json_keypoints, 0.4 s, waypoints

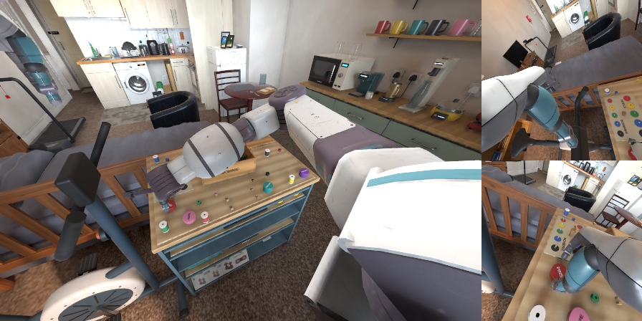R 684 -146 60, 8 15 -99, 89 -46 0, 36, tips 21 19 153, 22 97 155, 9 54 93. L 831 -41 491, 0 0 -100, -100 0 0, 119, tips 22 14 152, 30 -130 154, 6 -130 154. Camera 179 -62 621, 52 -56 -64, -73 -68 0
{"right": {"points": [674.9, -164.4, 178.8, 659.3, -133.5, 60.5, 709.2, -159.3, 60.5], "thumb": [21.4, 19.1, 153.4], "index": [21.9, 97.1, 155.0], "middle": [8.8, 54.3, 92.9]}, "left": {"points": [831.0, -41.3, 611.1, 762.0, -41.4, 490.8, 901.0, -41.2, 491.4], "thumb": [21.5, 13.5, 151.9], "index": [29.9, -129.6, 153.6], "middle": [5.8, -130.1, 154.5]}}

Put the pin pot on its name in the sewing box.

{"right": {"points": [673.9, -164.2, 154.8, 663.4, -135.6, 36.6, 703.6, -156.4, 36.6], "thumb": [21.4, 27.2, 153.4], "index": [21.9, 89.2, 155.0], "middle": [8.8, 54.3, 93.0]}, "left": {"points": [831.2, -41.1, 611.2, 762.2, -41.3, 490.9, 901.2, -41.0, 491.5]}}
